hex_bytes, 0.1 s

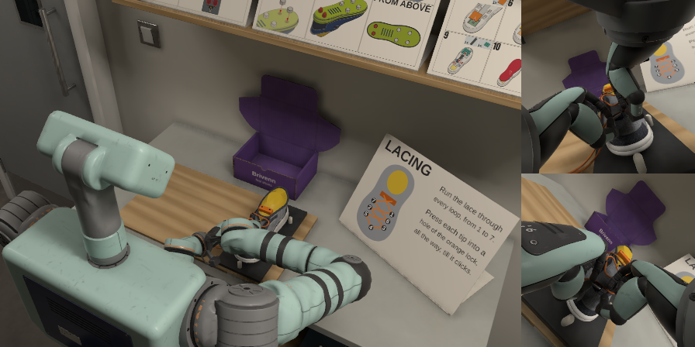R -25 1068 944, 1 99 14, 39 -13 91, 5, tips 15 27 91, 15 52 92, 5 37 62. L -53 1070 957, 63 75 20, -27 45 -85, 0, tips 15 -32 91, 16 -44 92, 5 -38 52. Base. Camera 1150, 0 65 76, 100 0 0

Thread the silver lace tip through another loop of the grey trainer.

804805803800800800EFA80080080080080080080080080082F7FE80B800800800FFF800800800800800800800800800800800800
